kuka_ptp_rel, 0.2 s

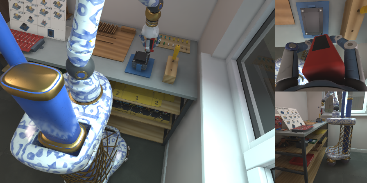R joints 63 11 28 115 -3 50 89, 391 -233 1067, 11 -2 -99, -53 -85 -4, 37, tips 0 -27 145, 33 11 146, -9 14 141. Torso joints 582. Base. Camera -388 -290 1628, 63 6 -78, 22 -97 10

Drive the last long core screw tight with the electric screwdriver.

PTP_REL {A1 -0.15, A2 0.32, A3 -0.08, A4 0.31, A5 -0.21, A6 -0.59, A7 0.19}
GRIP(21.7)
SET_index({index_x 0.1, index_y 1.0, index_z 0.0})
SET_middle({middle_x -1.2, middle_y 0.2, middle_z 1.4})
